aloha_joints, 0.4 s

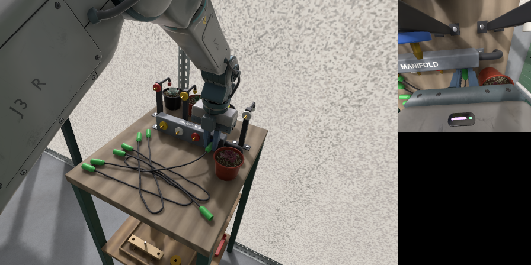R joints 13 53 -2 78 2 48 -2, 656 -152 41, 0 0 -100, -24 -97 0, 14. Torso joints 541. Camera 136 -206 477, 78 14 -61, 22 -97 6
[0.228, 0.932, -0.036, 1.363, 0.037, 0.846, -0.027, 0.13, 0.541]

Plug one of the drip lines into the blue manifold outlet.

[0.228, 0.932, -0.036, 1.363, 0.037, 0.846, -0.028, 0.25, 0.541]
